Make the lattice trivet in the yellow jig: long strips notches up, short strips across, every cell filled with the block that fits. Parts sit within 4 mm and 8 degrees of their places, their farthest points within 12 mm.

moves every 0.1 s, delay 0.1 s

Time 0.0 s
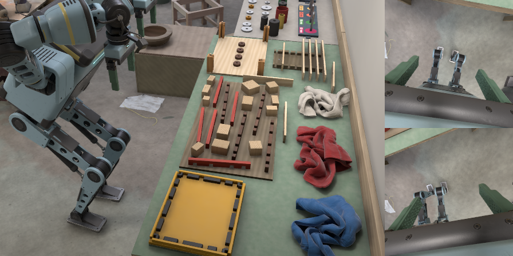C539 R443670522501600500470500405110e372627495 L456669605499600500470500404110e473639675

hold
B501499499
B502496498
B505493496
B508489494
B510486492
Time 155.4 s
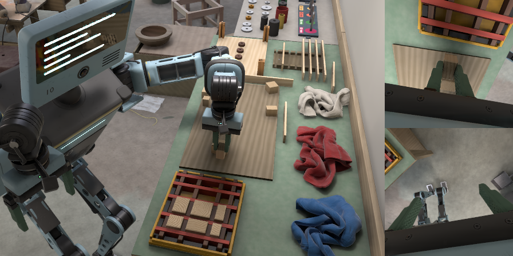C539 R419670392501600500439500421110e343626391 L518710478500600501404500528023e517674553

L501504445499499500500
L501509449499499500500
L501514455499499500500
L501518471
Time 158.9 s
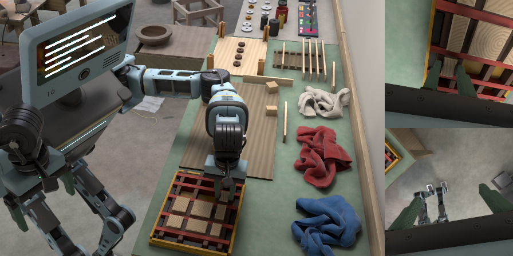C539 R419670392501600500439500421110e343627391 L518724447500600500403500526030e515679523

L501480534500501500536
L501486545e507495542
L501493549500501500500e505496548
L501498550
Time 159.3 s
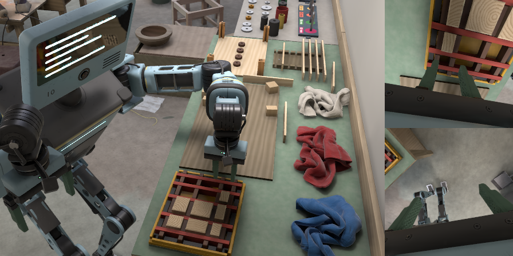C539 R419671392501600500439500421110e343627391 L518716459500600500404500527046e517676535

L501500549500502500500
L501501550
L502501550501502501500
L502504550
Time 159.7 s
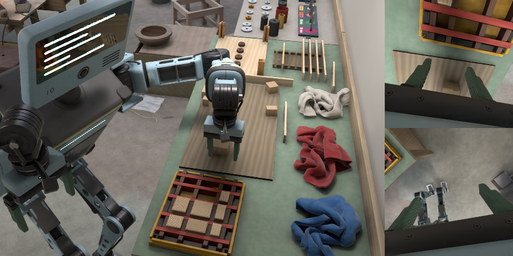C539 R419671392501600500439500421110e343627391 L519715481501600499404501529066e517677556

L501507548501501500500
L500511543500501500500
L501516536
L501517522
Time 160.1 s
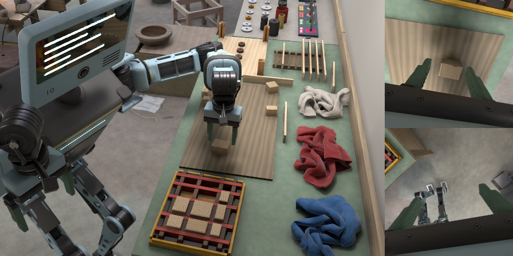C539 R419670392501600500439500421110e343626391 L519718501500600500405500531066e512681576

L501515510
L500509503501501500500
L500503501
L500500500e500496500
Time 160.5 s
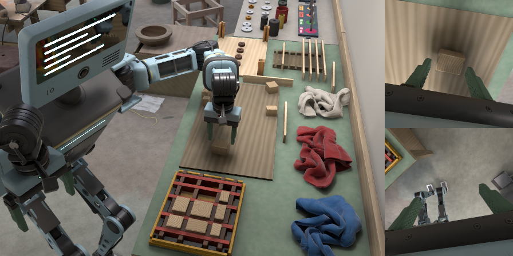C539 R419671392501600500439500421110e343626391 L520724508500600500405500531066e510683583

hold
hold
L499507500
L499514500
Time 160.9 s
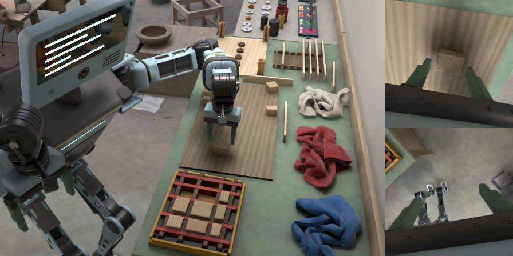C539 R419670392501600500439500421110e343627391 L520724508500600500405500532066e510682583

L499514500
L500509500500500500460
L500505500500500500460
L500502500500500500460
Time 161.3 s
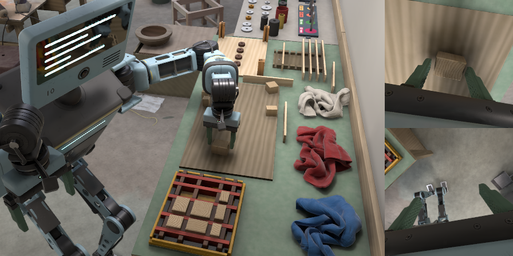C539 R419670392501600500439500421110e343627391 L519729508500600500405500532066e509684583

L500501500500500500460
L500501500500500500490
L500501500500500500490
L500501500500500500490
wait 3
L499496500
L499489500
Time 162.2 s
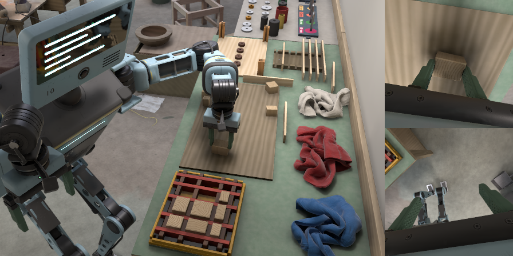C539 R419671392501600500439500421110e343627391 L519729508500600500405500532052e509684583

L500478500
L499470498
L496466486
L493469473500499500500
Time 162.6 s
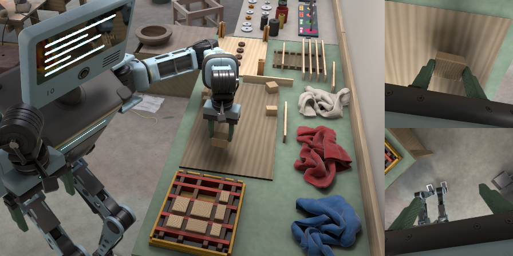C539 R419670392501600500439500421110e343627391 L519719507500600500405500531052e510682582

L491478461e513485461
Re500498499 L489487454500498500500e512486456
L489494451e509489453
L489499451500499500500
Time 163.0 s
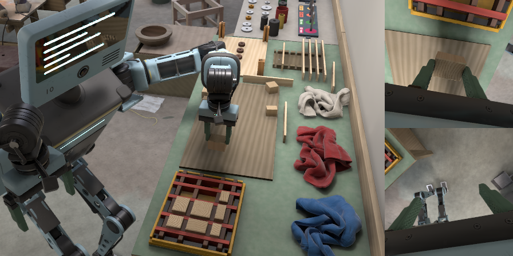C539 R419671392501600500439500421110e343626391 L515711490500600501404500529052e515676566

L488499451499499500500
L488500451499498500500
L488502451
L489505453500499500500e496496454
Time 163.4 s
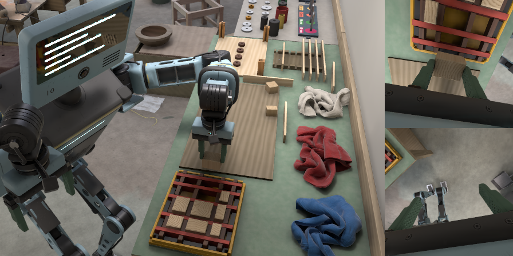C539 R419670392501600500439500421110e343627391 L510711468500600500404500527052e517674545

L490510457500499500500e494497459
L492514464499499500500
L495517479499499500500
L498516492
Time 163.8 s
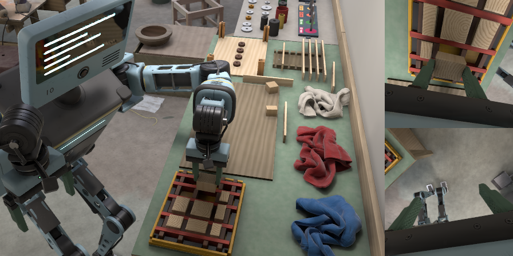C539 R419671392501600500439500421110e343626390 L506715451500600500403500526052e515673528

L500509499
hold
L500500501
hold
hold
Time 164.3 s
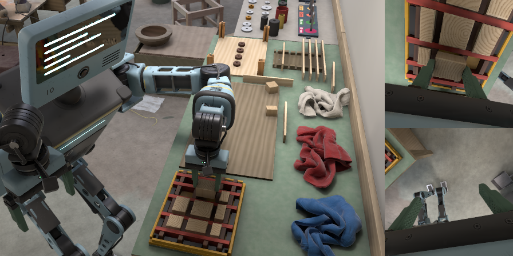C539 R419671392501600500439500421110e343626390 L505719451500600500403500526052e515676526

hold
L500501500
L500503499
L500506499
L500508500
L501511501
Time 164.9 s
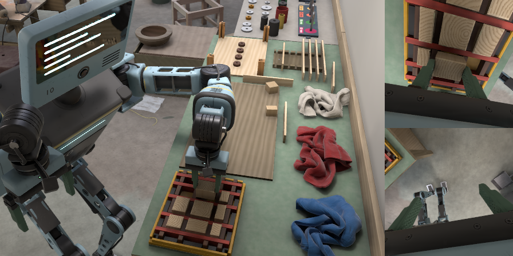C539 R419670392501600500439500421110e343626390 L505720450500600500403500526052e515677526

L501513500
L500515500
L500517500
L500517500
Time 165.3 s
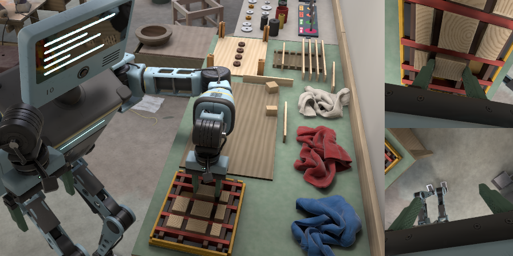C539 R419670392501600500439500421110e343626390 L505725451500600500403500526052e515679527

L500513500
L500507500
L500502500
L500500500
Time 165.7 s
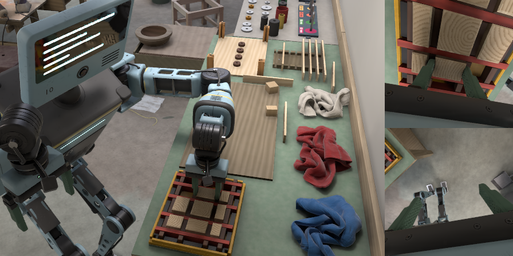C539 R419670392501600500439500421110e343626390 L505727451500600500403500526052e515680526

hold
hold
L500500500500500500510
L500500500500500500505
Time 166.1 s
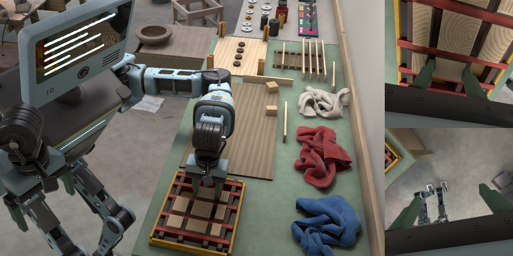C539 R419670392501600500439500421110e343627390 L505727451500600500403500526053e515681527

hold
hold
hold
hold
L500496500
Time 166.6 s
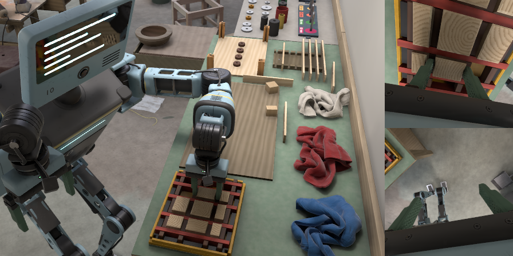C539 R419670392501600500439500421110e343626390 L505727451500600500403500526057e515681527

L500491500
L500485500e499489500
L501480503
L508477518500498500500
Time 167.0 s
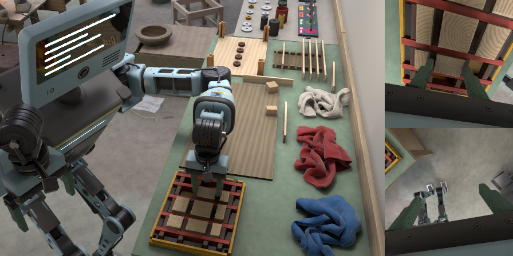C539 R419671392501600500439500421110e343627390 L506721451500600500403500526057e515677527

L517479534500496500494
L522486545500495500500
L524493549500495500500e504500549
L524498550500495500500e501502549
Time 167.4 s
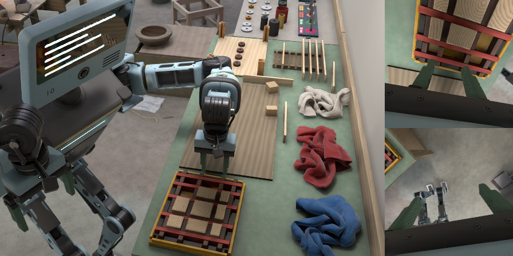C539 R419671392501600500439500421110e343627390 L514715468500600500402500519051e517675544

L523500550500495500500e498503548
L524500551500495500500e495503548
L524500550501495500500
L524500550501495500500
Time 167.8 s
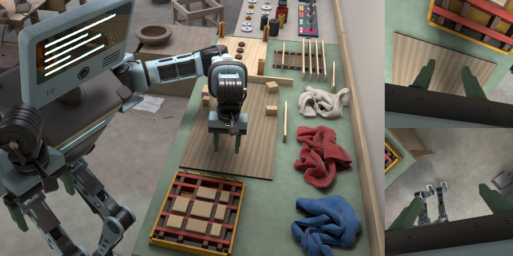C539 R419670392501600500439500421110e343627390 L523715487500600499401500513051e516677560

L524500549500495500500
L524500550500494500500
L524500550501494500500
L524501550501495500500e485503533
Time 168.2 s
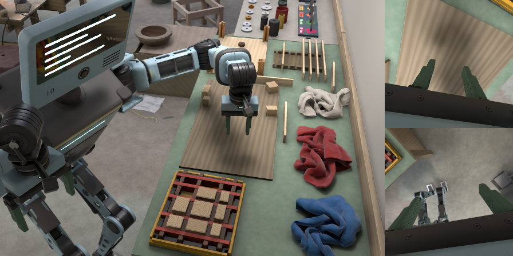C539 R419670392501600500439500421110e343627390 L534715509500600500400500504051e512680578

L524500549500495500500e485502531
L524500550500495500500e484503527
L524501551500495500500e485504524
L524500549500495500500e486503520
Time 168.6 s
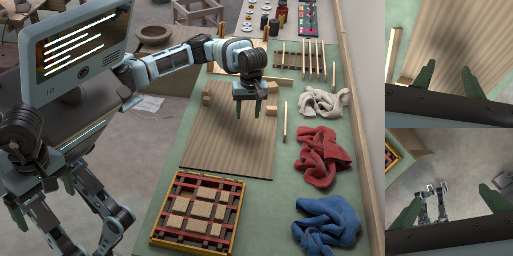C539 R419671392501600500439500421110e343627390 L546715533500600500400500496051e503682594

L524500549500494500500
L524500549501494499500
L524500550501495499500
L524500550500495500500
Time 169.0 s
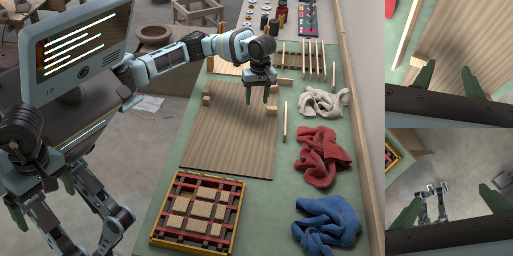C539 R419671392501600500439500421110e343627390 L556715555500600500401500488051e498683600

L524500549500495500500
L525501550500495500500
L524501549501495499500
L524503550501494499500
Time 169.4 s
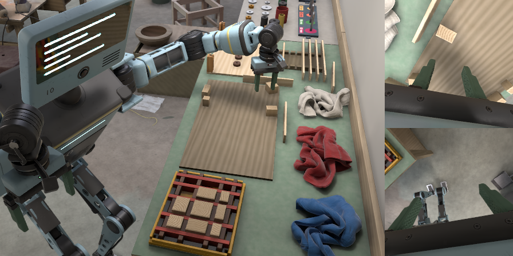C539 R419671392501600500439500421110e343627390 L565715574499600499402499481051e497683601

L524506548500494500500
L523511544500495500500
Re500500501 L520516537501496499500e509496489
L513518525
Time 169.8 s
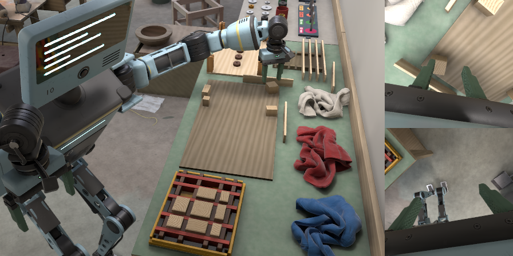C539 R419671392501600500439500421110e343627391 L576719596499600499404499473051e501682597

L507516512501499499500
L503511504
hold
hold
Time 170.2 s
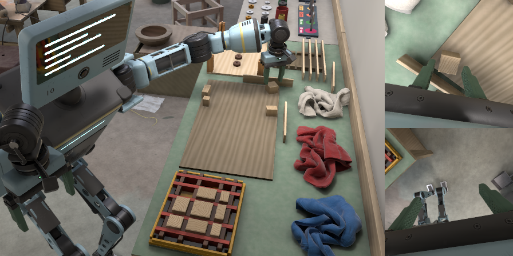C539 R419670392501600500439500421110e343627391 L577724599500600500404500472051e502683596

hold
L500506500
L500513500
L500513500
L500508500500500500460
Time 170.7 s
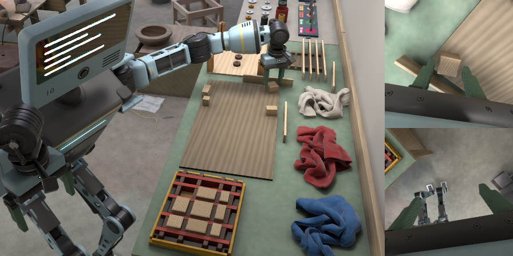C539 R419671392501600500439500421110e343627391 L577727599500600500404500472051e501684597

L500504500500500500460
L500502500500500500460
L500501500500500500462
hold
